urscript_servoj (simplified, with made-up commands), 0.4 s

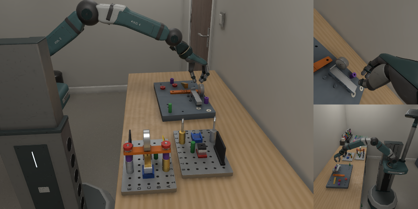R joints 90 44 69 28 -4, 75 -723 158, -4 -4 -100, 6 -100 3, 13, tips 15 33 125, 21 60 125, 4 61 125. Torso joints 620. Base. Camera -995 -475 596, 89 -4 -46, -6 -100 -2
servoj([1.5693, 0.7723, 1.2090, 0.4803, -0.0729])
rq_move(222)
set_thumb([0.015, 0.033, 0.125])
set_index([0.021, 0.060, 0.125])
set_middle([0.004, 0.061, 0.125])
set_torso([0.620])
set_base([0.000, 0.000, 0.0000])

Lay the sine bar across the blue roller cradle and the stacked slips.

rq_move(223)
set_index([0.021, 0.059, 0.125])
set_base([0.021, 0.000, 0.0004])
